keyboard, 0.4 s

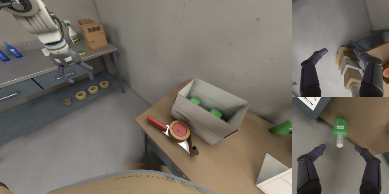R 747 370 201, 6 88 46, -99 0 14, 78, tips 0 -48 146, 0 47 146. L -303 283 367, -6 98 17, 95 0 32, 70, tips 0 44 146, 0 -43 146. Base. Head 4 48. Camera 563, 0 75 67, 100 0 0

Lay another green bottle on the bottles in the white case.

R> d1 f20 w1 L> x1
